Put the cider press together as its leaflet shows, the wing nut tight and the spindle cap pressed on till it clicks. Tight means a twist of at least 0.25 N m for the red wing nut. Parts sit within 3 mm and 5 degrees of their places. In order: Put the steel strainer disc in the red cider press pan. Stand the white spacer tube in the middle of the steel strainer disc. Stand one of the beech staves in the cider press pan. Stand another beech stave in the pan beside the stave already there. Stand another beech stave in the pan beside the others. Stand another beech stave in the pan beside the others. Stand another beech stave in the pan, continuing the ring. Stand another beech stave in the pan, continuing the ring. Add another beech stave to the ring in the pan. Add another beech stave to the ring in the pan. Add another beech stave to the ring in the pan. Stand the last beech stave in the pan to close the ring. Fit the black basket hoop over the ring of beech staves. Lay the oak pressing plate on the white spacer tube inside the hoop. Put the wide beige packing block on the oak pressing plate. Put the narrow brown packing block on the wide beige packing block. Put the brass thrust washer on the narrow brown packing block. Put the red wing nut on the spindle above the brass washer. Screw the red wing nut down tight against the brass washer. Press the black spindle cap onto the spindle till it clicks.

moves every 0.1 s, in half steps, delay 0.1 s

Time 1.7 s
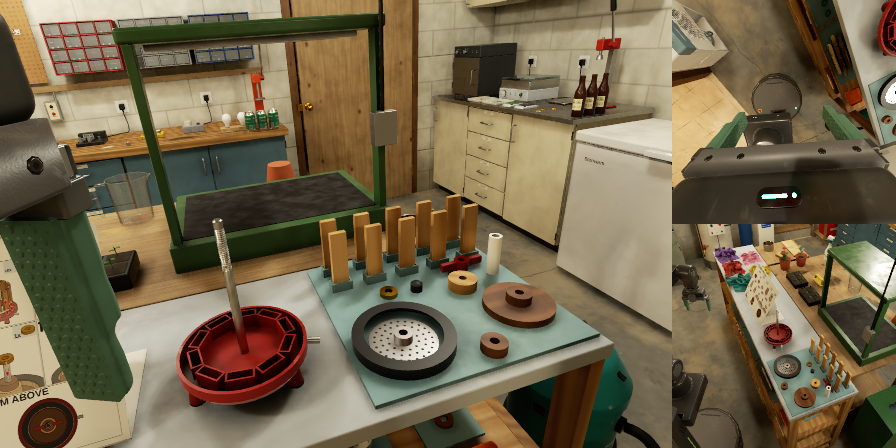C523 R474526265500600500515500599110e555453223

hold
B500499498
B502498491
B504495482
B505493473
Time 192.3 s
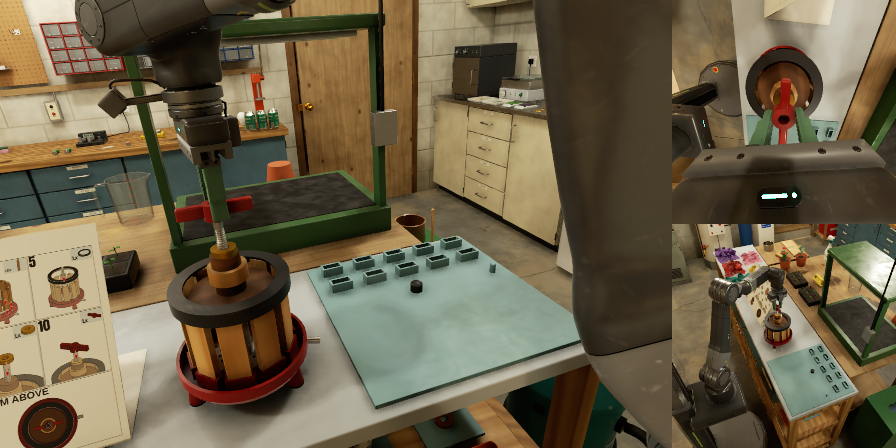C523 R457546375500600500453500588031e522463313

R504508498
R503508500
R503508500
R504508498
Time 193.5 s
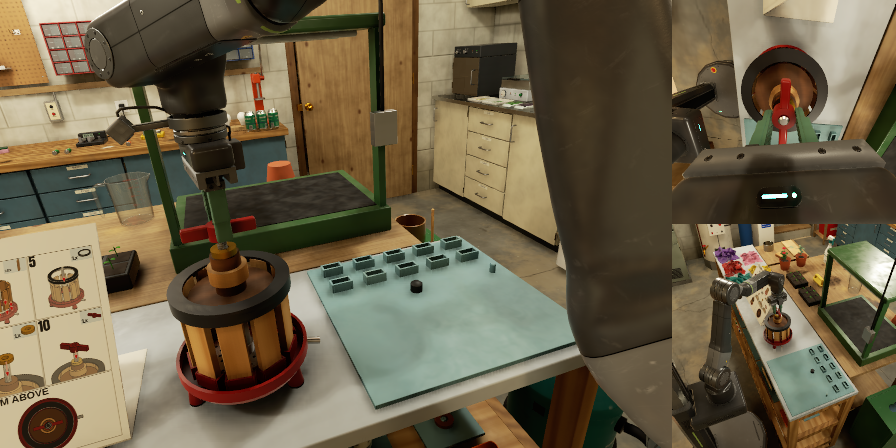C523 R457554375500600500453500588031e520464314

R503508500
R503496500
hold
hold
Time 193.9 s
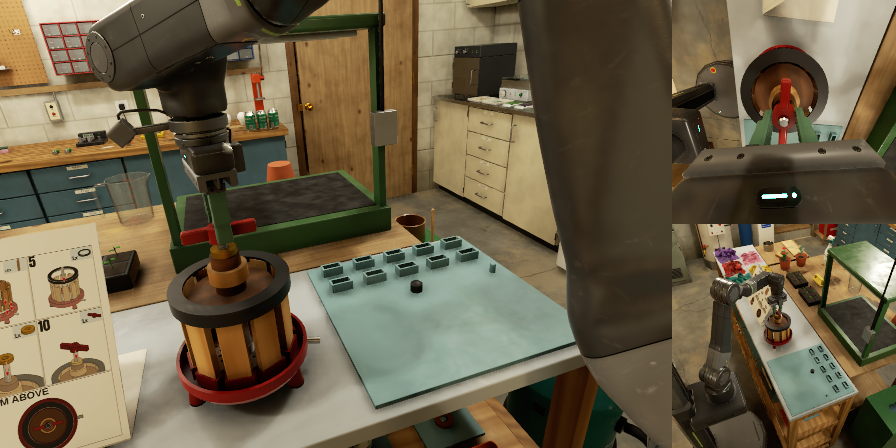C523 R457554375500600500453500588031e520464315

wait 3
R504498498500546500500
R504498498500592500500
R504498498500608500500
R504498498500610500500
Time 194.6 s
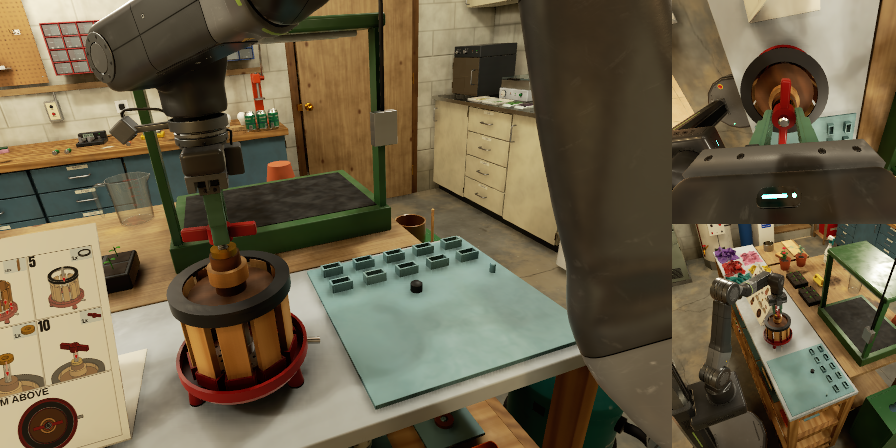C523 R457554375500600500485500599031e520464314

R504498498500610500500
R502498497500610500500
R502498497500610500500
R504498498500602500540
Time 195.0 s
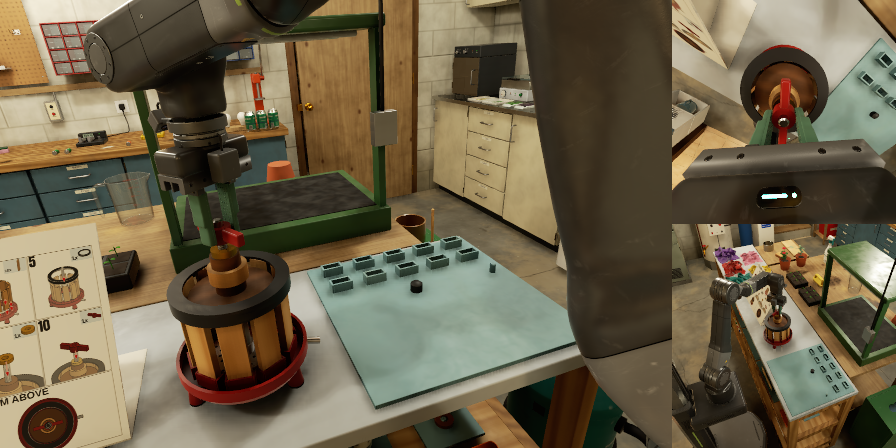C523 R457554375500600500563500578031e520464314

R503498500500564500540
R503498500500524500540
R504498498500504500540
R504500498500498500535
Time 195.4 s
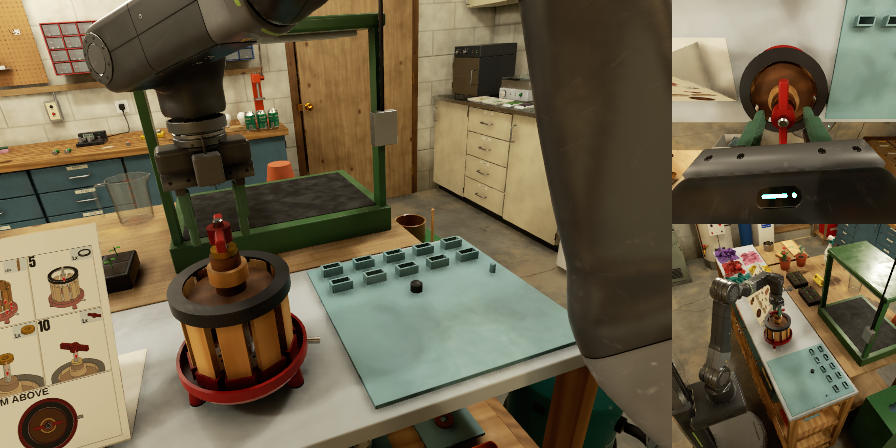C523 R457554375500600500592500538065e520464314

hold
R503498500
hold
R503498502
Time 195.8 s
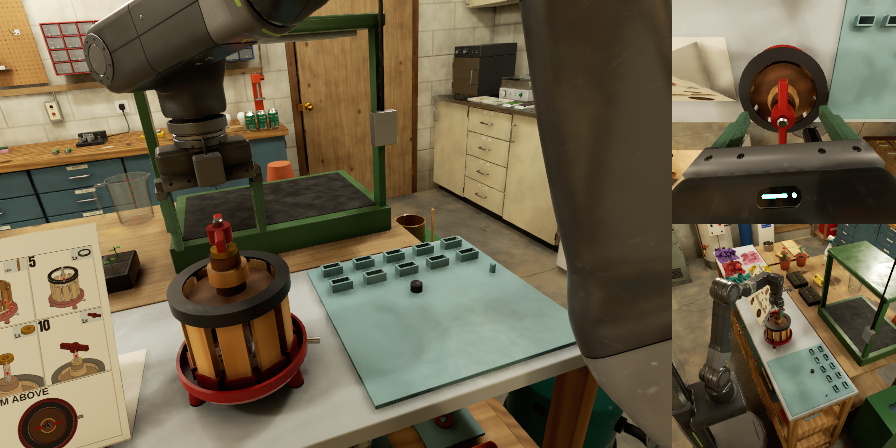C523 R457554375500600500592500539100e520464314

R509498514
R518498533
R522500554500492500500
R522500567500482500500
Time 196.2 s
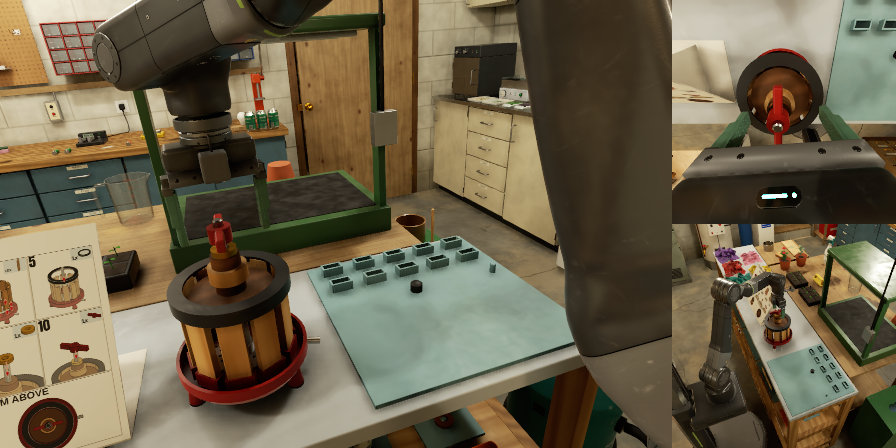C523 R459554378500600500592500539100e520465316

R533498562500476500500
R550498547500476500500
R560498523502478501500
R563498500502478501500
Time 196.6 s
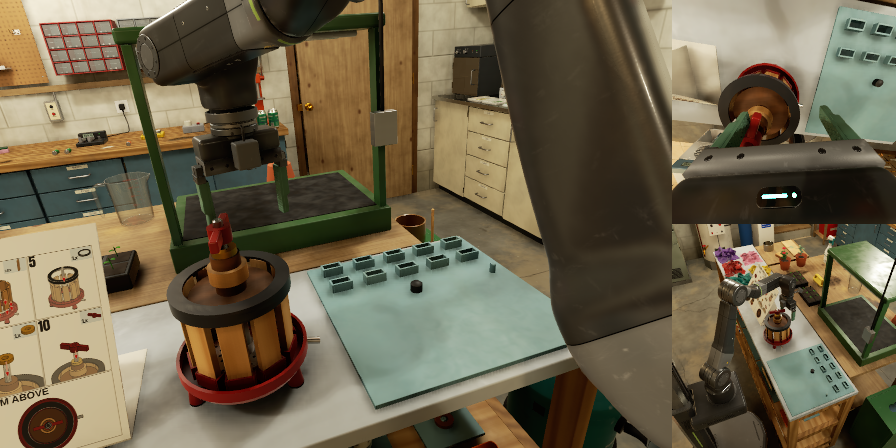C523 R466555391500600500585500553101e521467322

R552498474500476500500
R535498456500476500500
R512500444500476500500
R489500442501476498500
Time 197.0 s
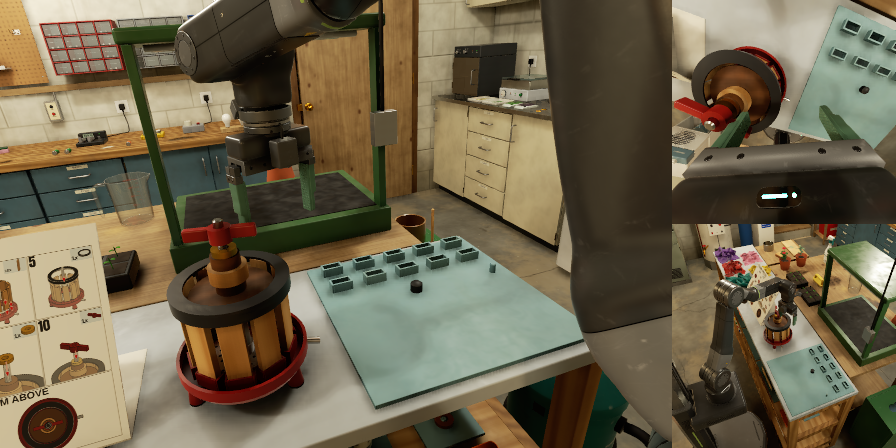C523 R476555387500600500574500567100e528462318

R463500450501478498500
R443500462500478500500
R431500486499476502500
R428500509499476502500
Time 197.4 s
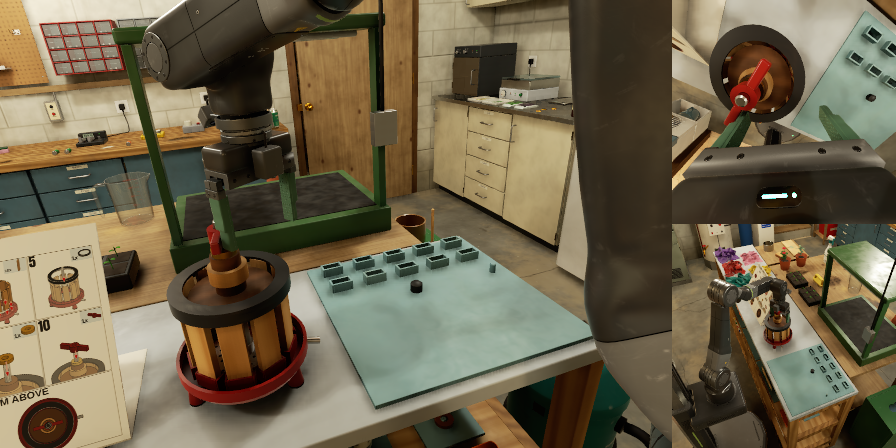C523 R469555377500600501562499579100e527461313

R435500534500478500500
R448500553500478500500
R472498567500478500500
R496498569500478500500
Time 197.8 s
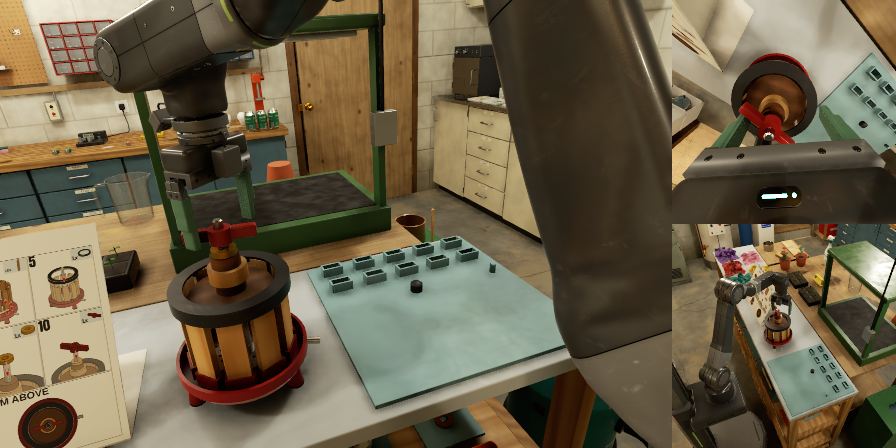C523 R455555383500600500547500588100e516468320

R520498560502478501500
R540500547502476501500
R554498525502476501500
R558498503500478500500
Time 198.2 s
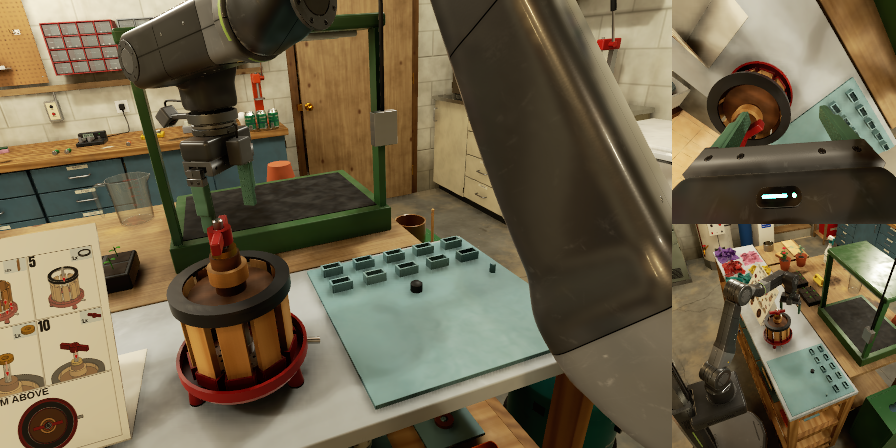C523 R457555396500600500530500595100e514472327

R551498476500478500500
R539498454500476500500
R517498440500476500500
R494500435500478500500
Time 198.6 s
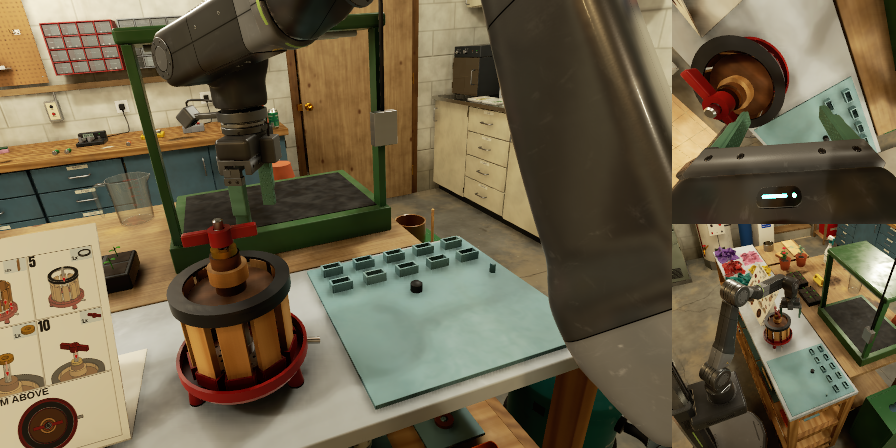C523 R467555393500600500513500599100e521467323

R467500438500478500500
R448500449500476500500
R432500471500476500500
R425500494500478500500
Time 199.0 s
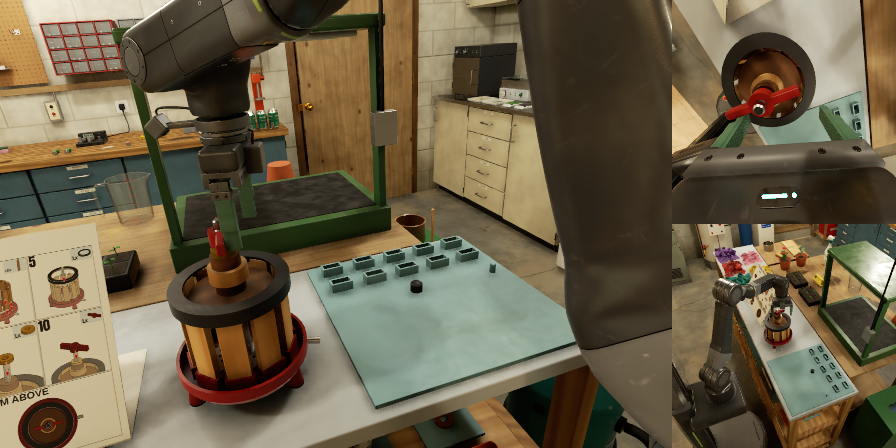C523 R461556380500600501496499600100e521465317

R430500520500478500500
R441500538499476502500
R464498555499478502500
R486498562499478502500
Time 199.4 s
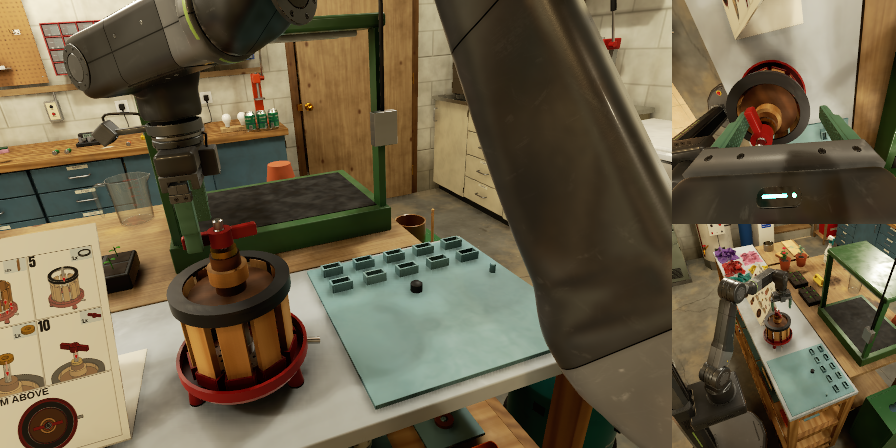C523 R446556383501600500478500598101e510472322

R512498557502478501500
R531500546502480501500
R526498525502486501500
hold
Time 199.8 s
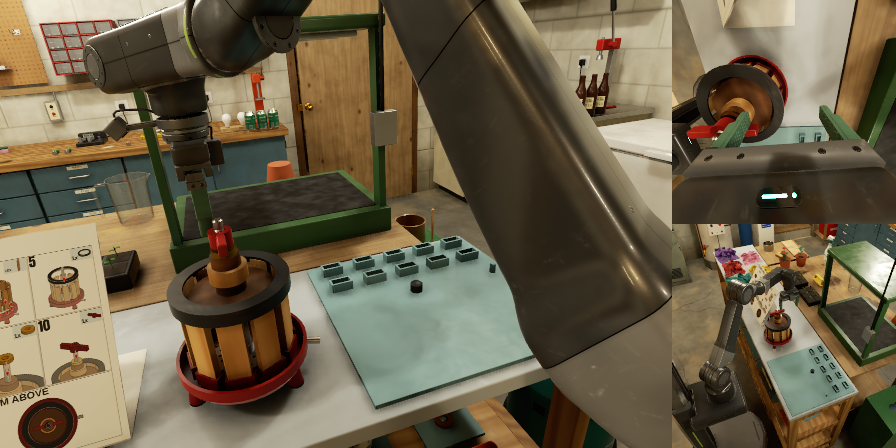C523 R446556395500600500463500593101e507476329

hold
hold
R527498498500490500500
R552498494500482500500
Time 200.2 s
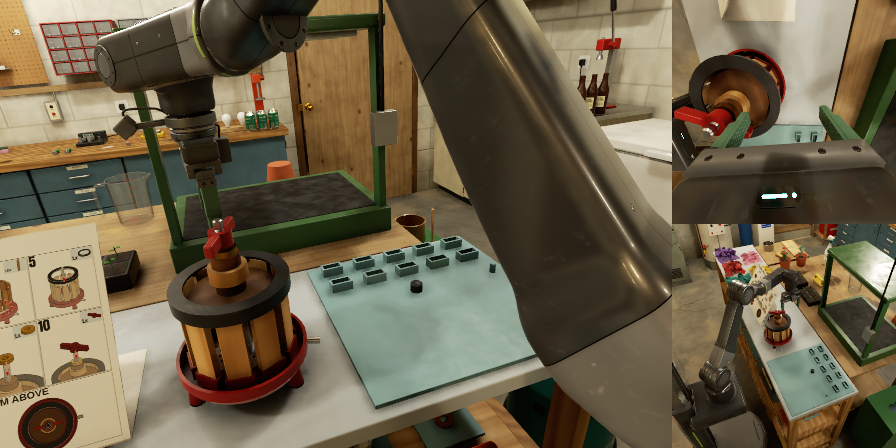C523 R448556397500600500460500592100e508476329

R558498476500478500500
R546498455500476500500
R524498435500476500500
R504498428500476500500
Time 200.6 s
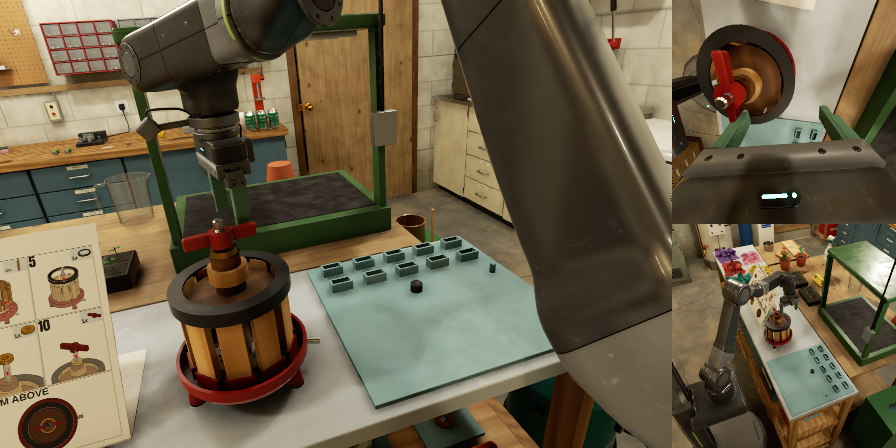C523 R458556392500600500446500584100e515470324

R478498429500476500500
R457500438498478499500
R440500457498478499500
R430498480500476500500
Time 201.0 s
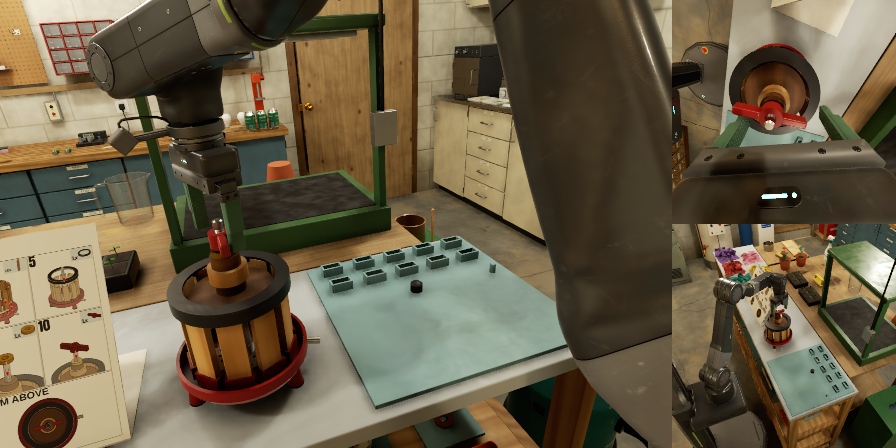C523 R453556377500600501432500574100e516467317

R432498504499478502500
R441500526499478502500
R459500544499478502500
R482500554500478500500
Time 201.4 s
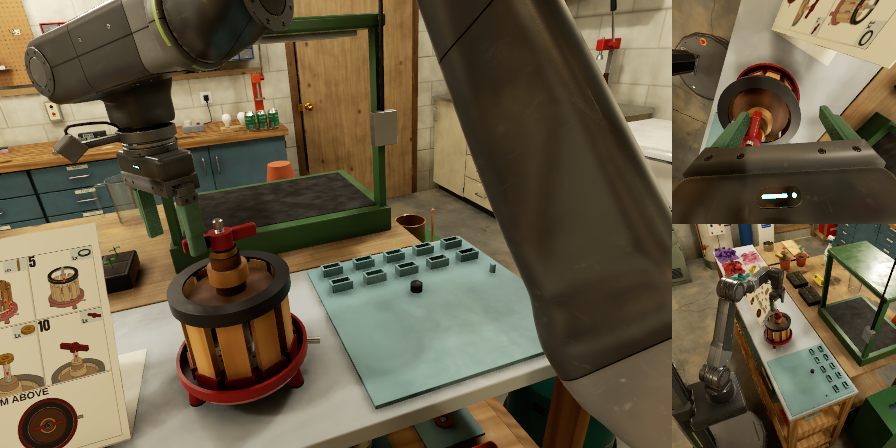C523 R439556377500600500420500561101e507473319

R509498554502478501500
R532498544502476501500
R551498526502476501500
R561498506500476500500
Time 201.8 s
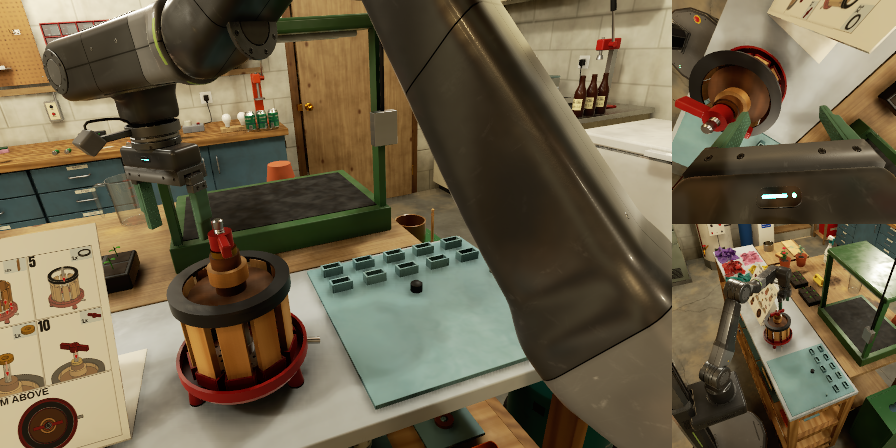C523 R439557388500600500411500546100e504477326

R563498480500476500500
R555500456500478500500
R539498434500478500500
R521498428500478500500
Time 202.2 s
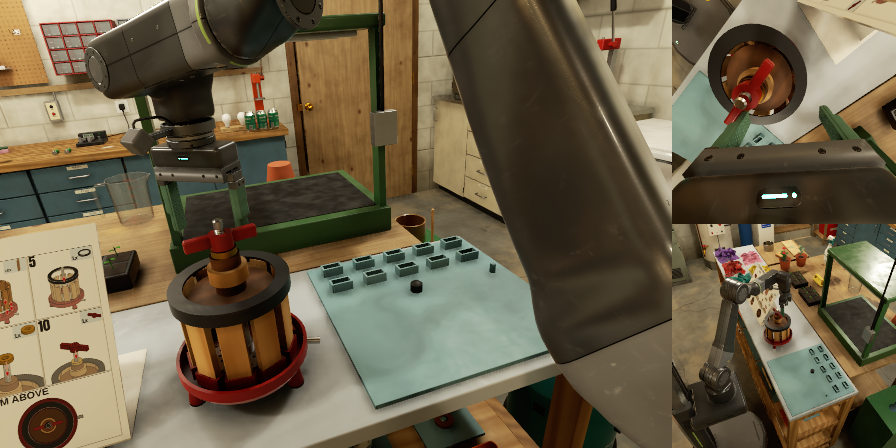C523 R451557385500600500405500530100e513470322

R513498452500486500500
R512498481
R518498496
R522498497500494500500
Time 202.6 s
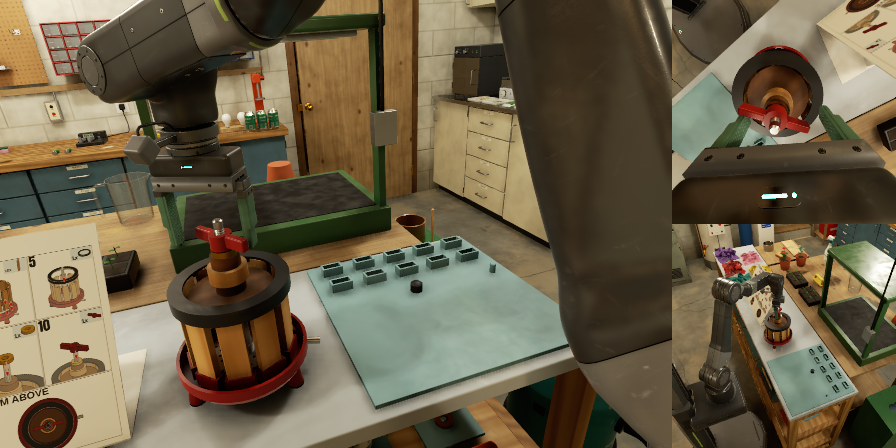C523 R454557375500600500402500519100e518466316

R518498496500458500500
R510498497500420500460
R503498500500404500460
R503498500500408500460
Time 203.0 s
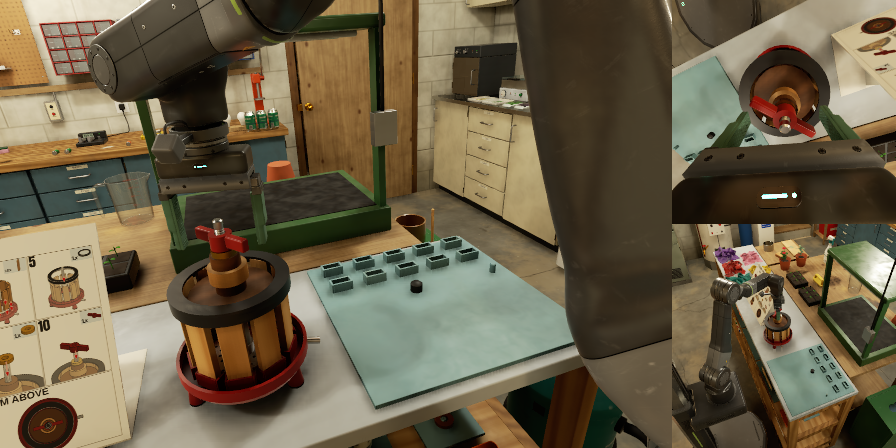C523 R457557375500600500401500489100e520465315

R503498500500442500500
R501498498500478500500
R501498498500496500471
hold
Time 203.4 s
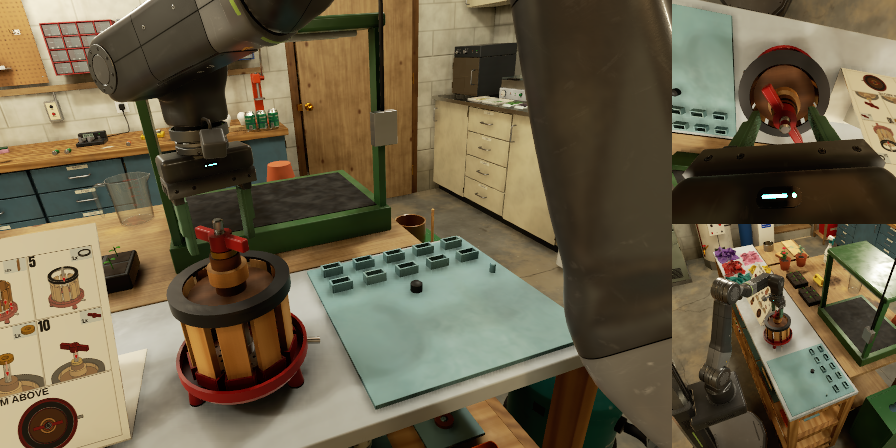C523 R457557375500600500416500446060e519465315

hold
hold
hold
hold
R504498498500500500460
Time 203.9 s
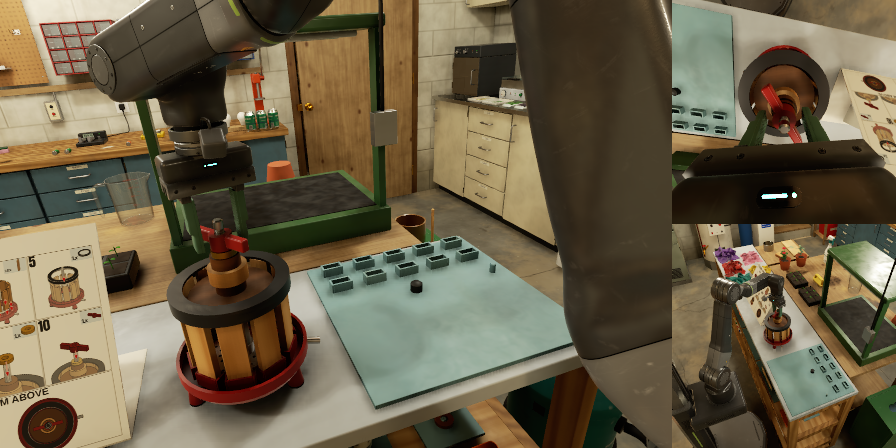C523 R457557375500600500415500447050e519465315

R504498498500500500460
R503498500500500500471
hold
R503500500500522500500
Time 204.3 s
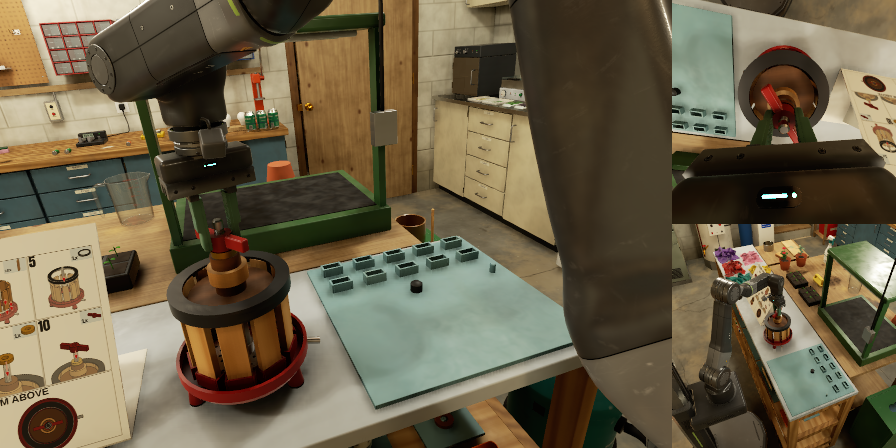C523 R457557375500600500416500447029e519465315

R503500500500560500500
R503500500500584500500
R504500501500592500500
R504500501500594500500
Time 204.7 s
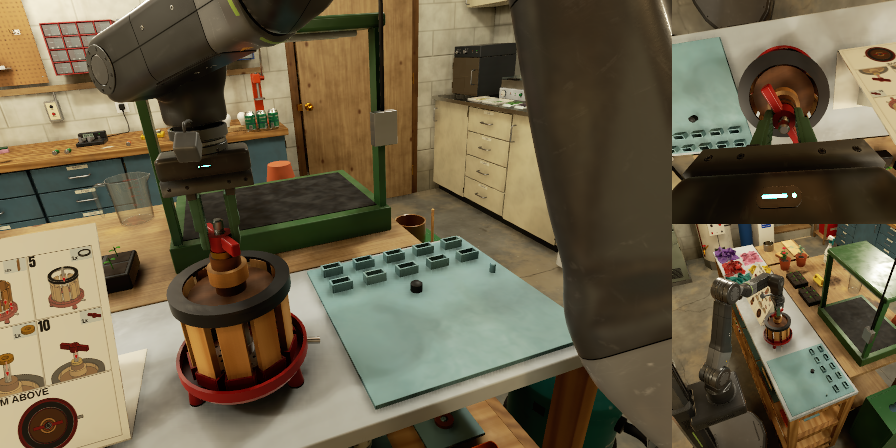C523 R457557375500600500402500482029e519465315

R504500501500594500500
R504500501500592500500
R504500501500592500500
R506500499500594500500
